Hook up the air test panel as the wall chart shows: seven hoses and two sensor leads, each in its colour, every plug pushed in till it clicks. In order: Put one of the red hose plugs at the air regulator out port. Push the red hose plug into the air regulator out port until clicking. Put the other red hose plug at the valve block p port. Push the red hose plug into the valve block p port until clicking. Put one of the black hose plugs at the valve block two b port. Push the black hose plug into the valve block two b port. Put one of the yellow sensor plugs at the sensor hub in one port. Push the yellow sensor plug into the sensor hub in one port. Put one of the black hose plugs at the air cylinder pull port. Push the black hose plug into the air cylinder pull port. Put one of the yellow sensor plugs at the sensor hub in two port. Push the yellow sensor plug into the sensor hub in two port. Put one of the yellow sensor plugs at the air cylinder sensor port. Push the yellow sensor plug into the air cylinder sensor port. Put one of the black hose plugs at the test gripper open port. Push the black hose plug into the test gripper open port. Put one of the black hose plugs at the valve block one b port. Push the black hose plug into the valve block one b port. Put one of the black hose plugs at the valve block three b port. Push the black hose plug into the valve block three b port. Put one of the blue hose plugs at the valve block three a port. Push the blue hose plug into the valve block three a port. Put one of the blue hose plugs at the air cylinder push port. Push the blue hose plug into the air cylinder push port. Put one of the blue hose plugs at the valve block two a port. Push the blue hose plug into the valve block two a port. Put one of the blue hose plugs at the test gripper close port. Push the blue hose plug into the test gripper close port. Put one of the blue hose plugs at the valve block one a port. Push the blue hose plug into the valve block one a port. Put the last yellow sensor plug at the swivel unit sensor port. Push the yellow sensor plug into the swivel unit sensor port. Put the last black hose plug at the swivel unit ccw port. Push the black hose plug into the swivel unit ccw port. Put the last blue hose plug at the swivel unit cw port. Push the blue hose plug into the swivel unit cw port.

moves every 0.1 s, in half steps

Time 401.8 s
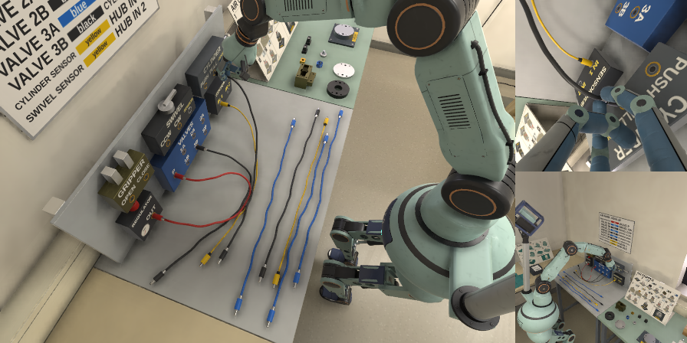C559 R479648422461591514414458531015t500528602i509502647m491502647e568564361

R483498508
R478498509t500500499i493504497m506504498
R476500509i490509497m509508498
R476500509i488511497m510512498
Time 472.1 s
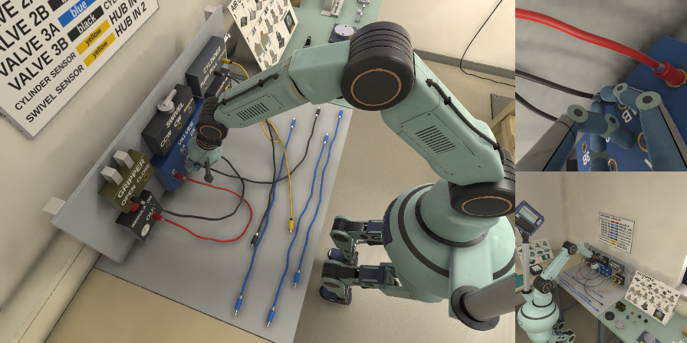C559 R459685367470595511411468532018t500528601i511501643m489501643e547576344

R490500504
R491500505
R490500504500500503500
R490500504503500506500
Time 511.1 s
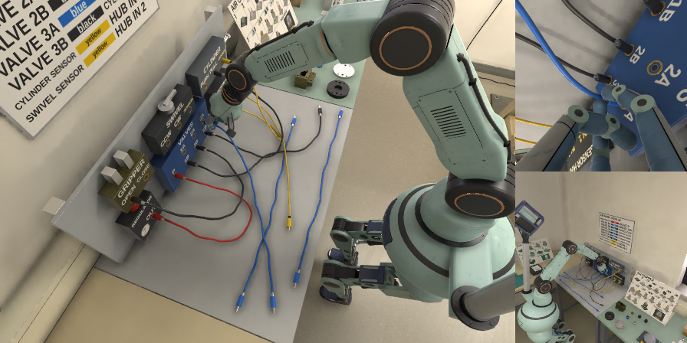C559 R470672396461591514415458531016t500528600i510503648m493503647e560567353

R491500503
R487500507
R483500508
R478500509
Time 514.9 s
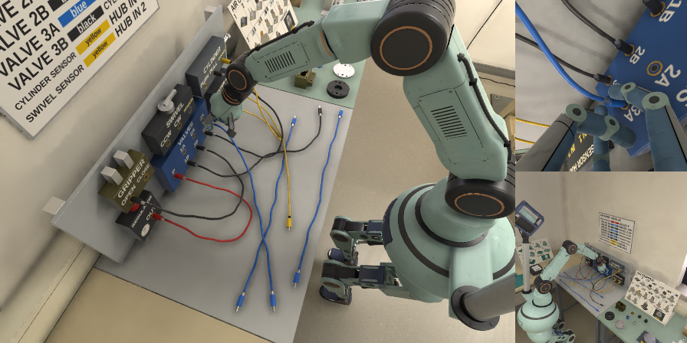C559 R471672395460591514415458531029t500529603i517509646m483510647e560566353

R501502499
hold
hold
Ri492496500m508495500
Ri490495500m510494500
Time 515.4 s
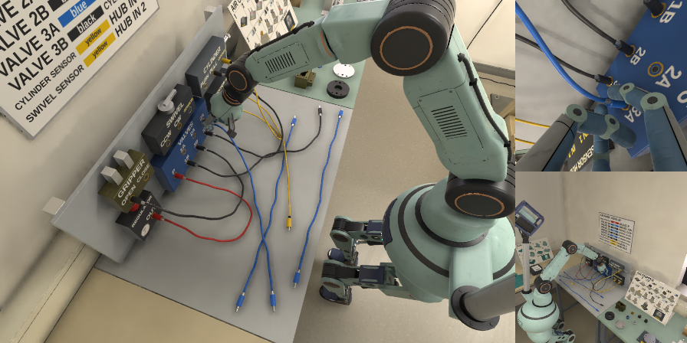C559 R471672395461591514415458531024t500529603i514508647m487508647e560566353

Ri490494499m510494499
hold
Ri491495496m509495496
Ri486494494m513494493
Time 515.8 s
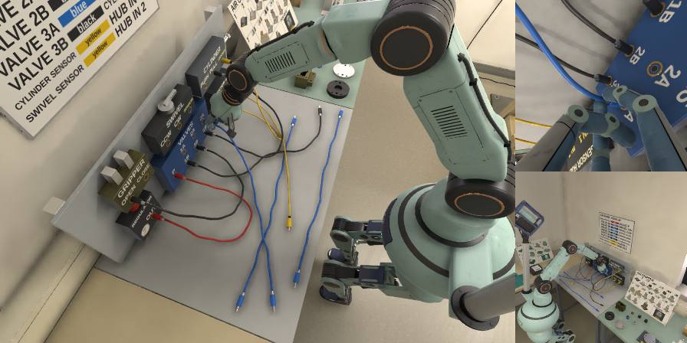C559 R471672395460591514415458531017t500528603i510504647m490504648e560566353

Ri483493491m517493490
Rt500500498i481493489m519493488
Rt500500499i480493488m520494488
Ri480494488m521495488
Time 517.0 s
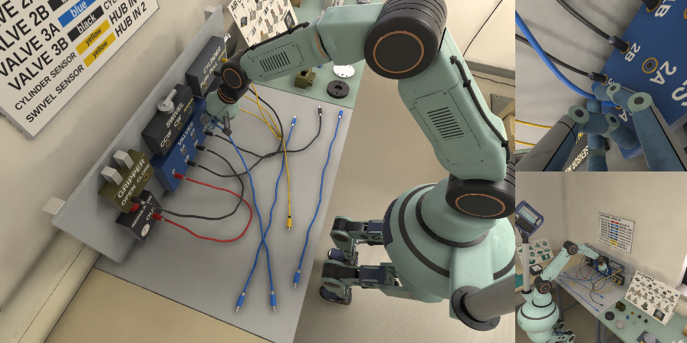C559 R467671397461591514414459531017t500529602i509494644m491494644e558569354

R478502509i493514500m507514500
R478500509i495515502m505515501
R476500509501500501500t500500501i495515503m505515502
Ri496516504m505515503
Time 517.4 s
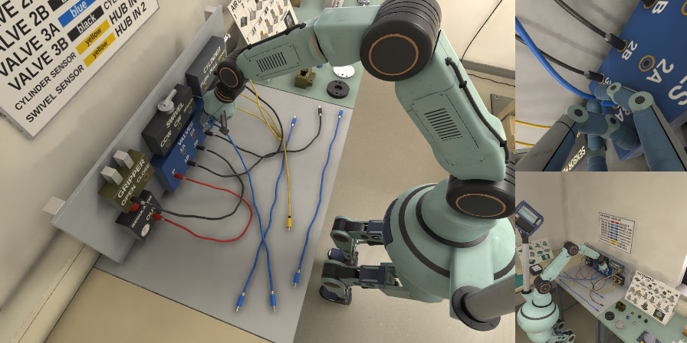C559 R466671397462591514414460531018t500529601i509495644m490495644e556570355

R481502506i496516504m505515503
R483502508
R491502505
R500502500
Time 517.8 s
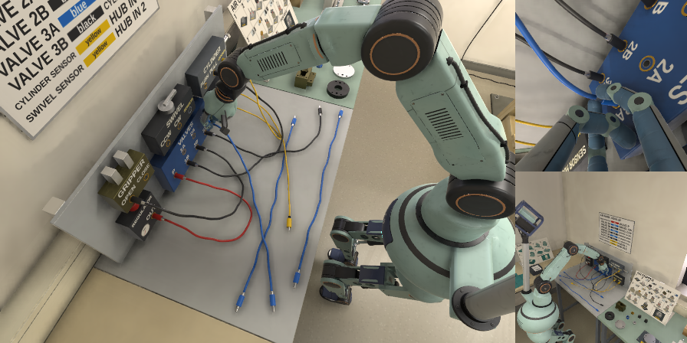C559 R467671397462591514414459531017t500528602i510497646m490497646e557570355

R512502495
R519502494
R513502496t500499499i494502497m506501497
Ri491497494m510495494
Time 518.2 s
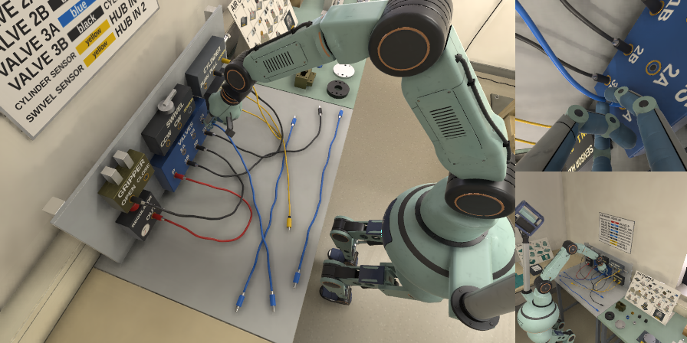C559 R470672396461591514414458531019t500528601i510507648m490508648e559567354

Rt500500501i490495494m512492493
Ri491496495m511494494
Ri491497495m511495494
Ri506506499m495504499
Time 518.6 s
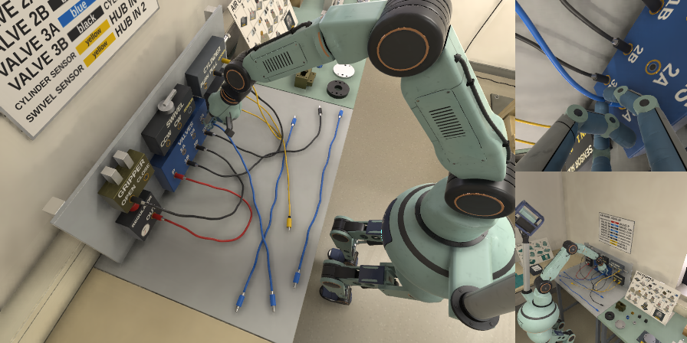C559 R469672396461591514415458531018t500528603i510506648m491506647e559567354

Ri508506499m492506499
Rt500500498i508506499m492505499
Ri507504500m491504500
Ri502500501m496501501
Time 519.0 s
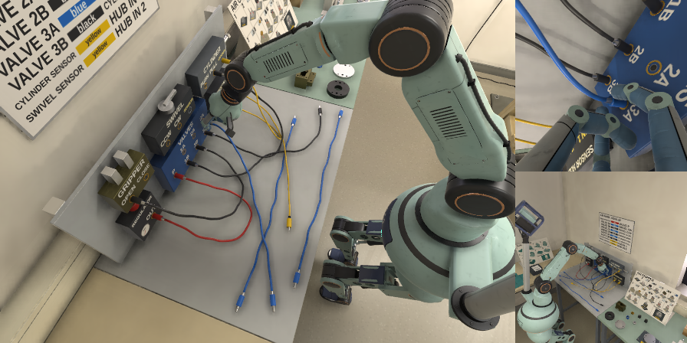C559 R470672396461591514414458531033t500528601i519512646m482512646e559567354

Rm499499501
Ri499498500
Rt500500501
Rt500500502
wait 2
R510480496
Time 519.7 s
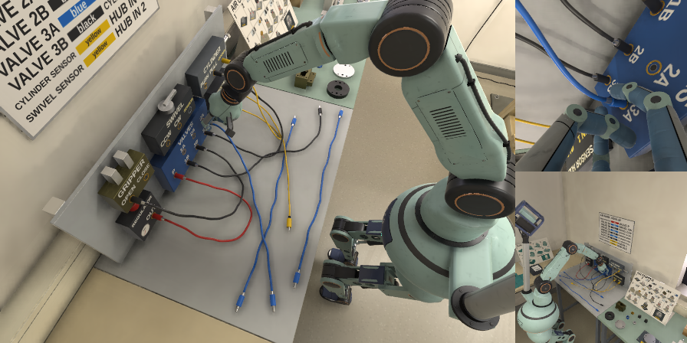C559 R470671396461591514414458531031t500528603i518511647m482511647e559567354

R522460491
R535444481500494500500
R539438472499484499500
R540444458500474497500
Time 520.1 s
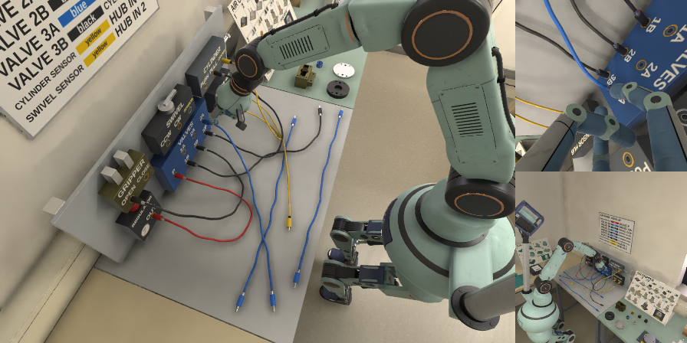C559 R477659391460591511412458524031t500528603i518511647m482511647e567559350

R537456446500468497500
R533470436497464497500
R532484432497462497500
R528494427500462497500
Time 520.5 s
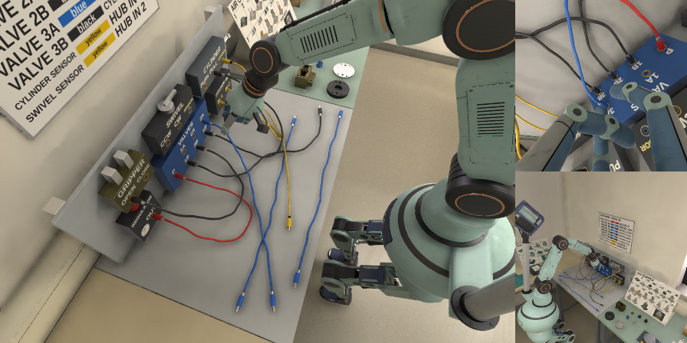C559 R485654377460591500409460500031t500528603i518511647m482511647e576552344

R525502424500462497500
R523508424499464496500
R518512426499464496500
R517516424499462499500
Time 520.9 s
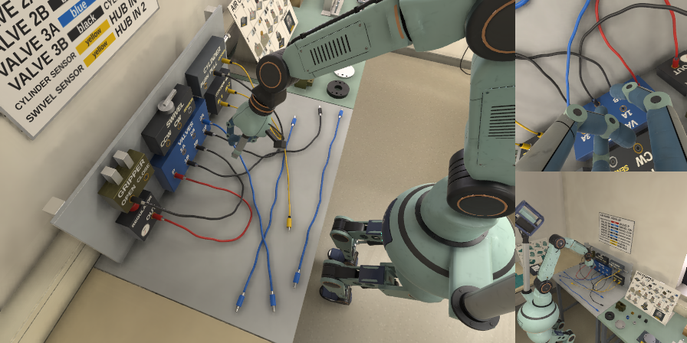C559 R490656360463592490411462475031t500528603i518511647m482511647e580549340

R518516426499462499500
R520516424500462497500
R517516424500462497500
R517516424500464497500
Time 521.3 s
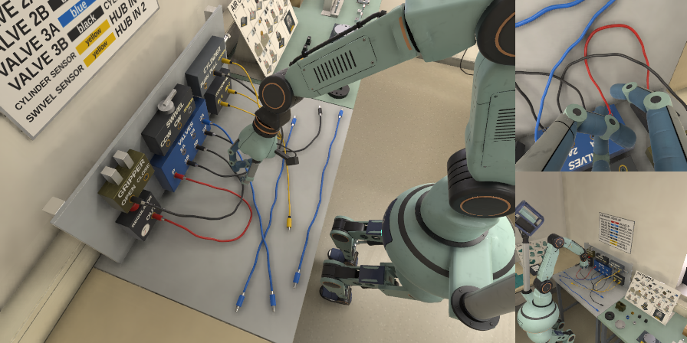C559 R494659343468593481421463450031t500528603i518511647m482511647e581548337

R517516424499464499500
R517516424499464499500
R517516424500462497500
R517516424501462499500
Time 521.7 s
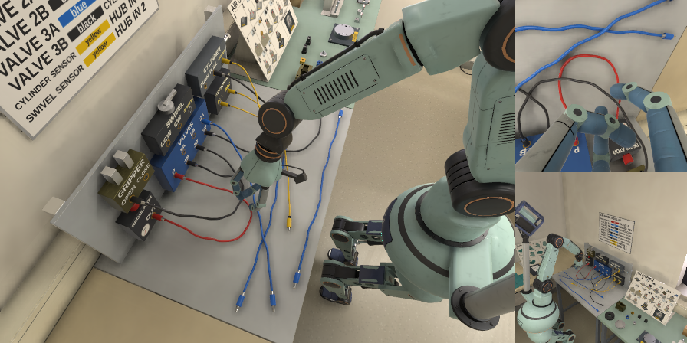C559 R498663326476593474438464430031t500528603i518511647m482511647e580548335

R518518426501464499500
R518518426500464497500
R517520424499462499500
R518522426500462500500
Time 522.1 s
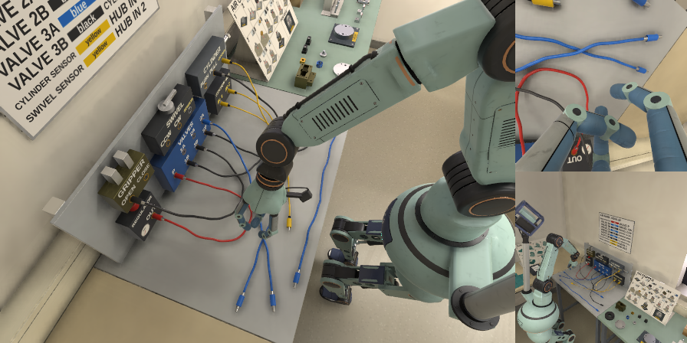C559 R503667310485594469459465416031t500528603i518511647m482511647e577549331

R518526426501464499500
R518528428501464499500
R520530427500464500500
R519534430500464500500
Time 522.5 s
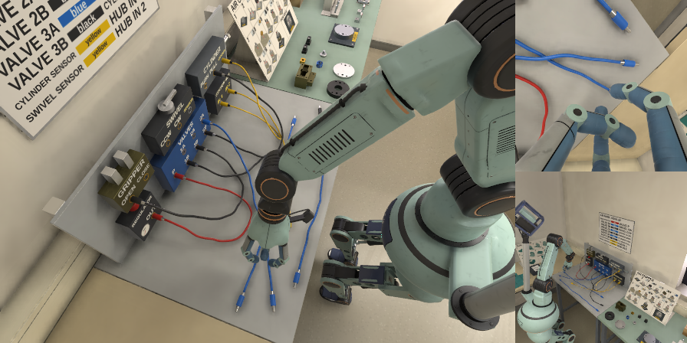C559 R507672296493594468480467408031t500528603i518511647m482511647e572552327

R519536433501464499500
R516534438500466500500
R515532448500472500500
R514528459500484500500
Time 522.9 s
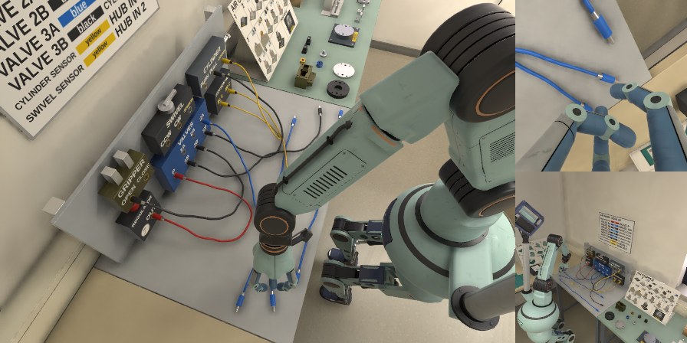C559 R511681282502595468505468405031t500528603i518511647m482511647e566556321

R511522468
R508512482
hold
hold
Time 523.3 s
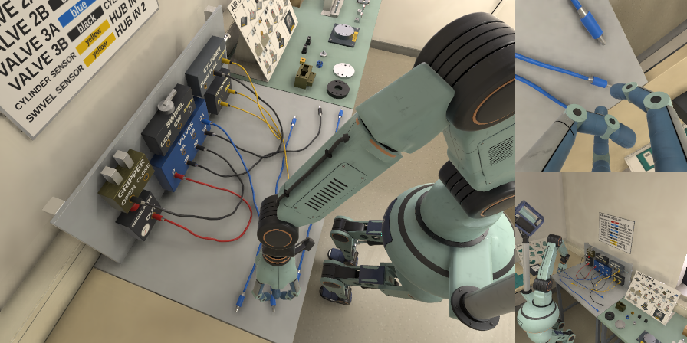C559 R513683279502595468506468406031t500528603i518511647m482511647e564557319

hold
R499516501
R497532503500498500500
R499540501
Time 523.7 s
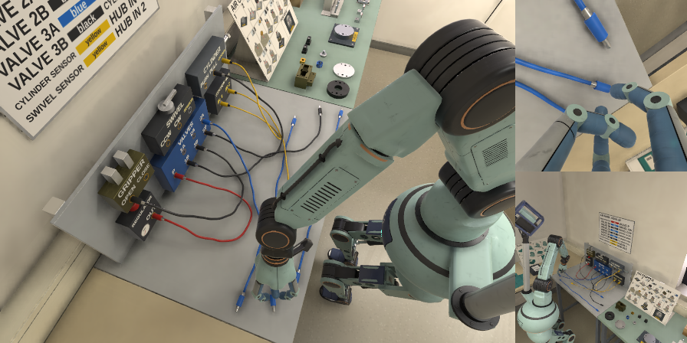C559 R512687279502595468506468406031t500528603i518511647m482511647e562559318

R499538501
R500532500
R500524500
R500516500
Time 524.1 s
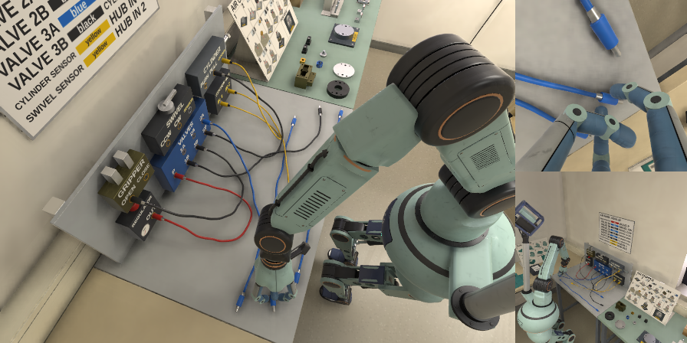C559 R512693279502595468506468406031t500528603i518511647m482511647e558563317

R500508500
hold
hold
hold
Ri492495500m508495500
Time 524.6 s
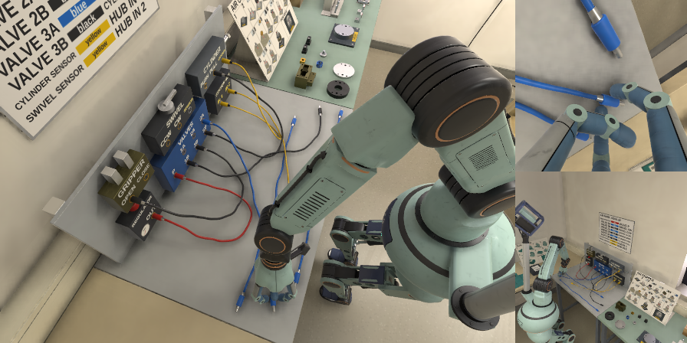C559 R512694279502595468506468406031t500528603i518510647m482510647e557563317

Ri482490490m518490490
Ri482490490m518490490
Ri482491489m517490489
Ri481494488m519494488
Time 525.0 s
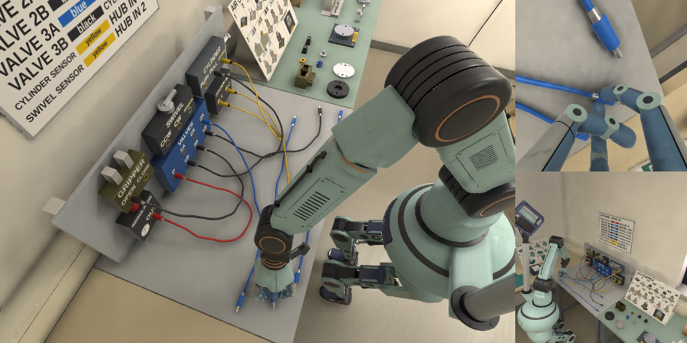C559 R512694279502595468506468406018t500528603i511501643m489501644e557563317

Ri481496488m519496488
hold
Rt500500499i481498489m519498489
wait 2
R501480501
R500456503
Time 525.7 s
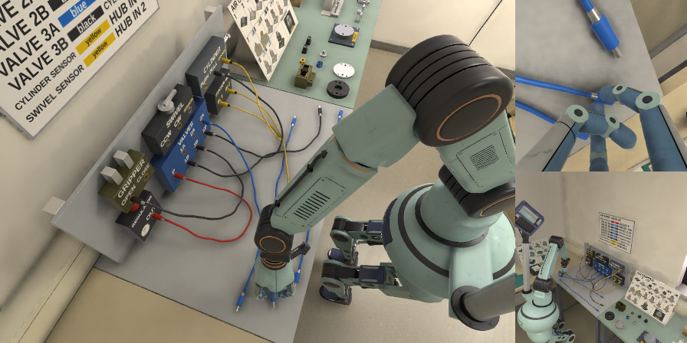C559 R512693279502595468506468406018t500528602i511501643m489501643e558562317

R497436514500508500500
R495430527500520500500
R493434542500528500500
R491444555500534500500
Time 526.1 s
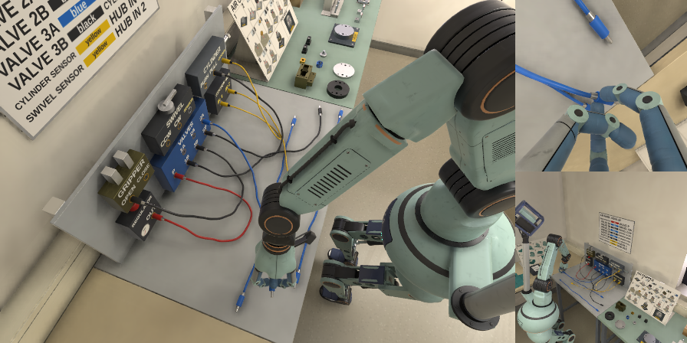C559 R511680283499595468497468405018t500528602i511501643m489501643e568554322

R488454563500536500500
R486460570500536500500
R486468573501536499500
R486474573501536499500
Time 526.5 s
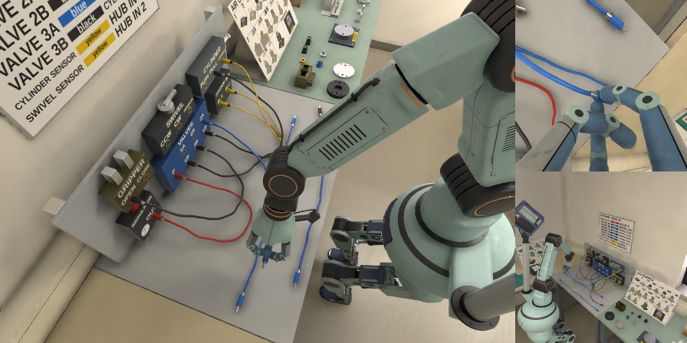C559 R508669299489595469469467411018t500528602i511501643m489501643e576550328

R485476574500536500500
R486478576500536500500
R485480577501536499500
R483480576501536499500
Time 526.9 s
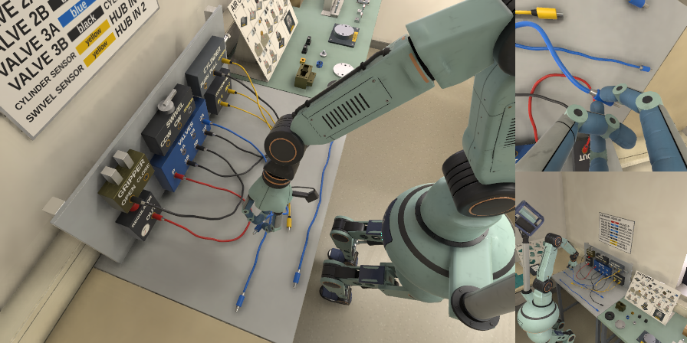C559 R504665316482595473446467423018t500528602i511501643m489501643e581548332

R483480576501536501500
R486480576501536501500
R486480576501536499500
R485480574501538499500
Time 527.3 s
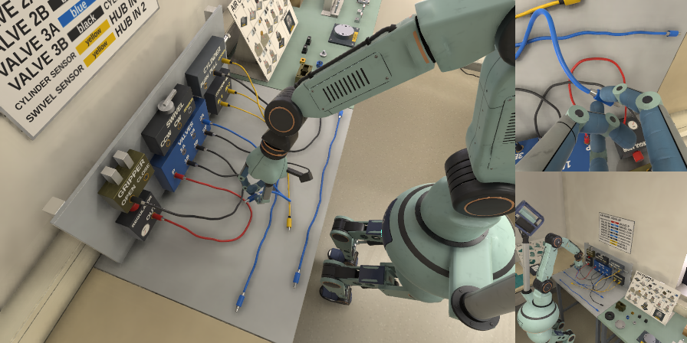C559 R501660333475595479427467440018t500528602i511501643m489501643e583547334

R485480574501536501500
R483480576501536501500
R485480577501538499500
R483480576501538499500
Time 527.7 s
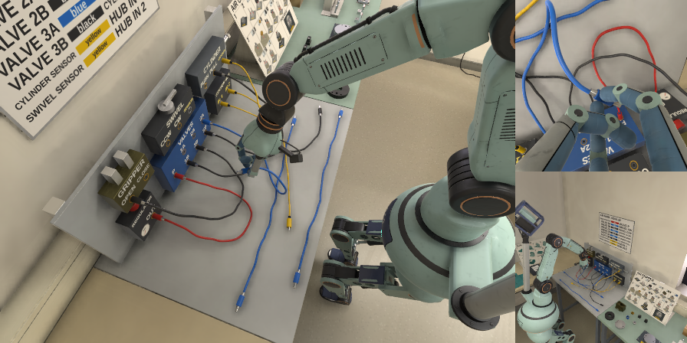C559 R497656349471595487413468463018t500528602i511501643m489501643e584547337

R483480576501536501500
R483482576501536501500
R482482574501536499500
R479482574501536499500
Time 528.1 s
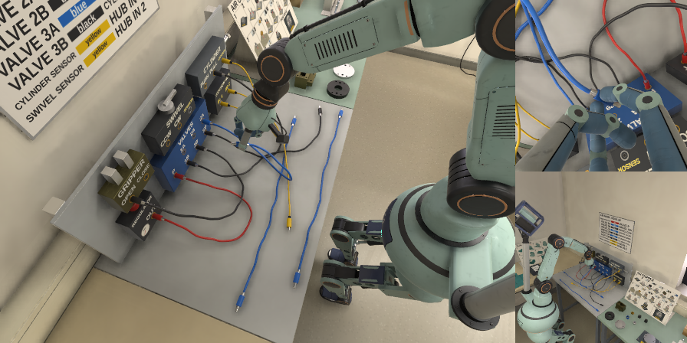C559 R493651366468595495406468487018t500528602i511501643m489500643e582548340

R477484576501538501500
R477486576501538501500
R476488574501536501500
R472490573501536501500
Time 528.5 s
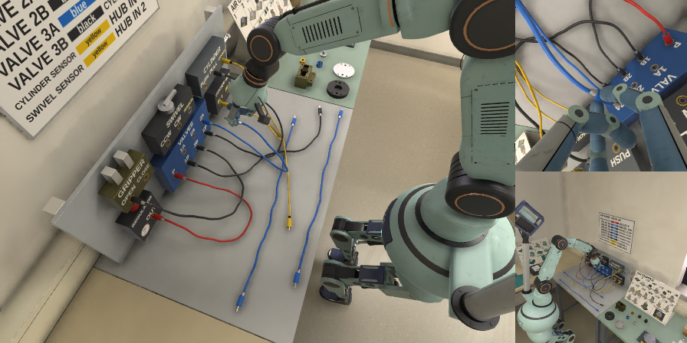C559 R487648382468595504406468514018t500528602i511501643m489500643e577551344

R469492575501534499500
R466494578501528499500
R465496577501516501500
R466500570
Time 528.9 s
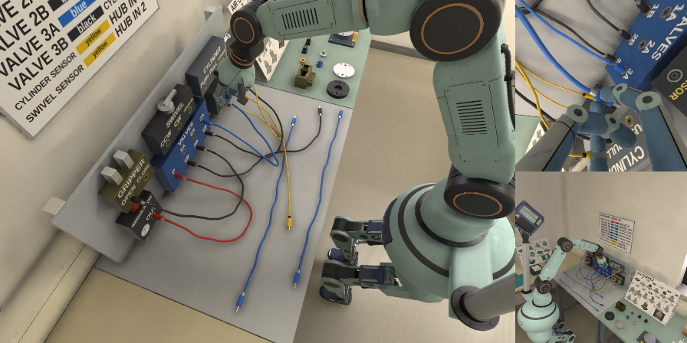C559 R480647399470595510411468532018t500528602i511501643m489500643e569558351

R474502554
R480502538
R489500518
R497500506
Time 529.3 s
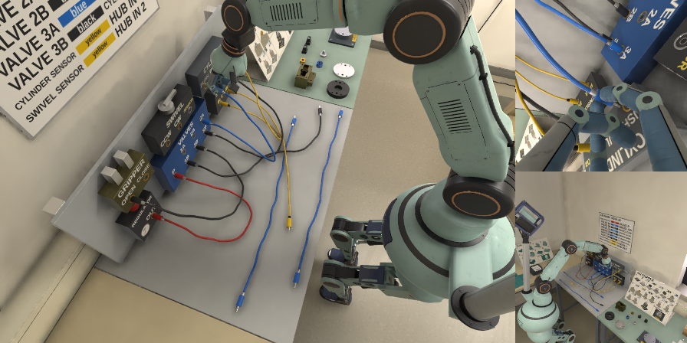C559 R475647408470595510411468532018t500528602i511501643m489500643e565563356

hold
hold
hold
R496500501499496496500
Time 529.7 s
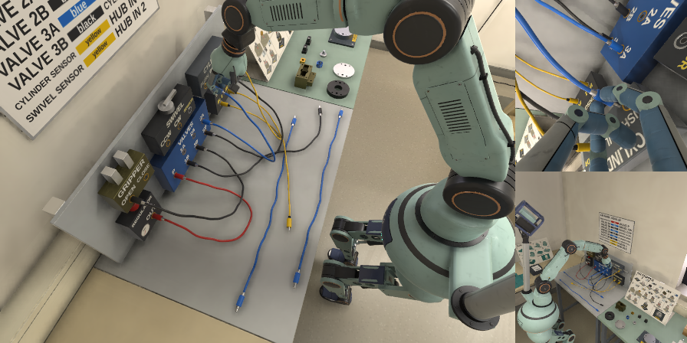C559 R475647408469595511411468532018t500528602i511501643m489500643e565563356

R491502503497492491500
R490504504497490491500
R494504503497492491500
R499500501
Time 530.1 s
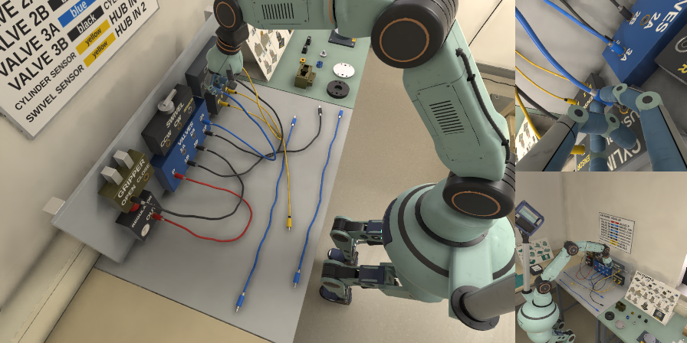C559 R474648408475596507407474527018t500528602i511501643m489500643e561567358

R499500499499498499500
hold
R500500500
hold
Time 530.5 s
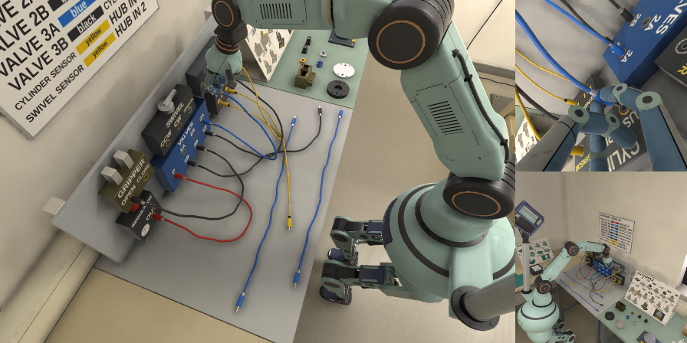C559 R474648408475597507407475526018t500528602i511501643m489500643e561568359

R496500504
R491498505
R490498504
R490500504
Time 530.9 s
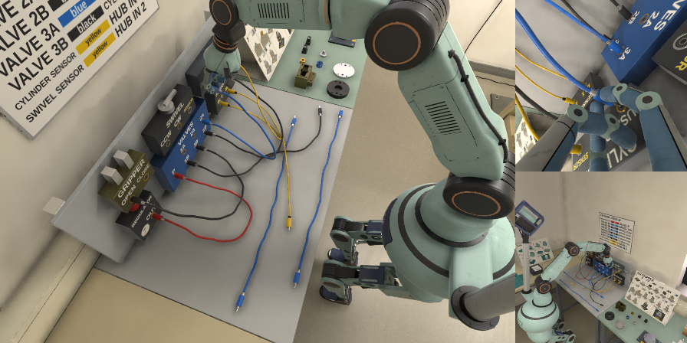C559 R472647409475597506407475526018t500528602i511501643m489500643e560569359

R490498504
R490496504
R490494504503500506500
R488494505505500512500
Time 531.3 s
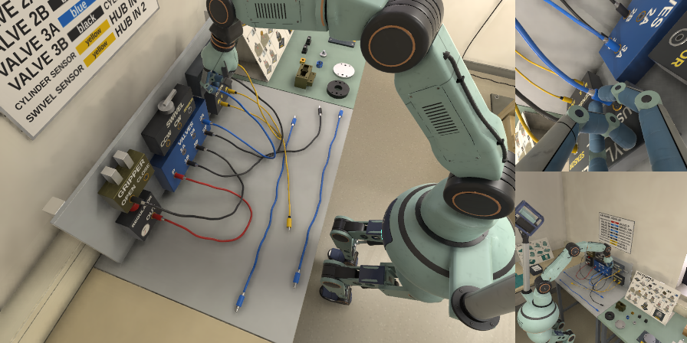C559 R471647410474596507407473526018t500528602i511498642m489498642e559570360

R490496504505500514500
R493500504505500517500
R499500501505500517500
R504500499505500514500
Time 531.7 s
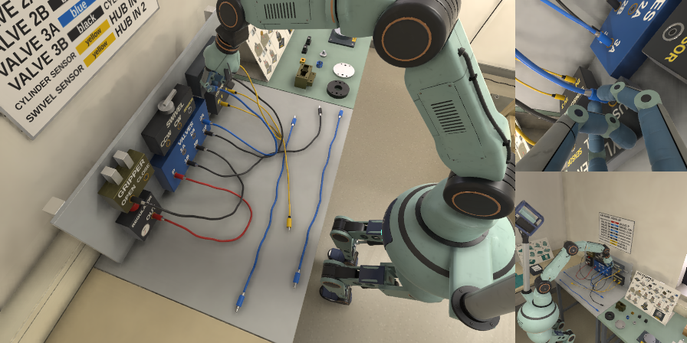C559 R470646410464593510411462525018t500528602i511497642m489498642e563566358

R506500497503500509500
hold
hold
R500500500
